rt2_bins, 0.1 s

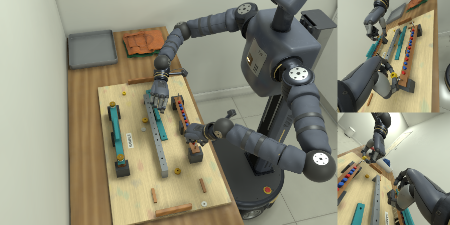R 540 69 175, 27 49 -83, 10 84 53, 8, tips 18 30 106, 18 64 107, 6 44 74, -10 40 66, -22 39 60. L 429 211 128, 1 -5 -100, -63 77 -4, 5, tips 18 -33 106, 18 -60 108, 7 -45 63, -10 -43 56, -22 -42 51. Base. Camera 721 911 1143, -16 -65 -75, -97 23 1

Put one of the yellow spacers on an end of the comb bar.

0 128 128 128 128 128 128 232 128 128 128 128 128 128 128 128 128 128 128 128 128 128 128 128 128 126 128 128 128 255 128 128 128 128 128 128 128 128 128 128 128 128 128 128 128 128 128 128
